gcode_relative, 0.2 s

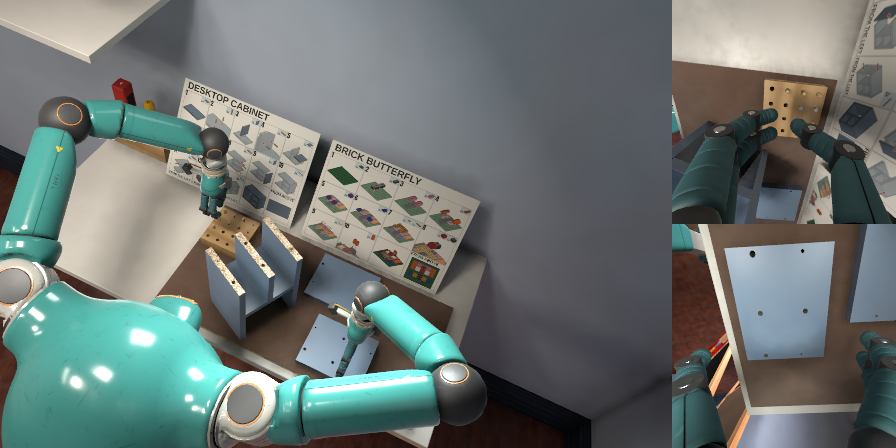R 355 -327 100, 0 0 -100, 100 1 0, 126, tips 0 -87 138, 12 86 139, -12 86 139. L 509 141 155, -1 0 -100, 100 7 -1, 13, tips 0 16 146, 12 -15 147, -12 -15 146. Base. Camera -193 -351 1284, 58 14 -80, 41 -90 13

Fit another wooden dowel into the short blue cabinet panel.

T2 G91 G1 X2.7 Y9.2 Z-36.0 A-0.1 B0.2 C-2.3 S13.4
